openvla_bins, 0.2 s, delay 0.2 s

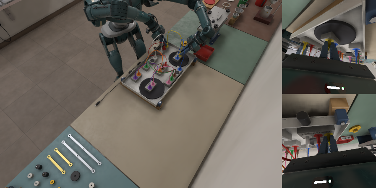R 177 -363 1205, 61 61 51, 39 -79 48, 9. L 282 -285 1157, -64 46 61, 12 85 -52, 9. Base. Camera 924, 0 -52 -86

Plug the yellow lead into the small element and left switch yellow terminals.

128 127 124 127 131 128 0 128 126 125 129 127 129 0 128 128 128
